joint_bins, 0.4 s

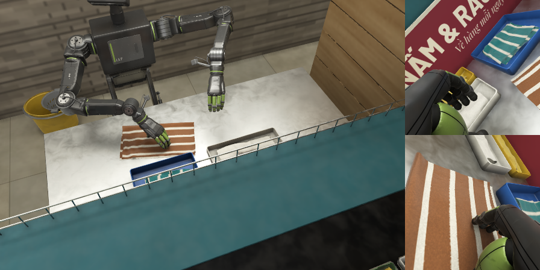R joints 74 23 -81 91 -120 58 -154, 528 23 874, 0 1 -100, 71 71 1, 96, tips 15 -10 123, 21 102 125, 4 104 125, -12 104 122, -28 101 104. L joints 124 63 -121 99 -83 41 -169, 557 289 1039, 15 -7 -99, -90 41 -17, 47, tips 15 -16 124, 21 -77 125, 4 -78 125, -13 -78 122, -28 -80 109. Torso joints 383. Base. Camera 1592 -105 2164, -61 20 -77, 34 94 -2

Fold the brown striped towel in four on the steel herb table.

126 131 127 138 117 132 144 255 128 128 128 128 128 128 128 128 128 128 128 128 128 128 128 128 128 128 128 128 128 128 123 128 128 128 128 128 128 128 128 128 128 128 128 128 128 128 128 128 128 128
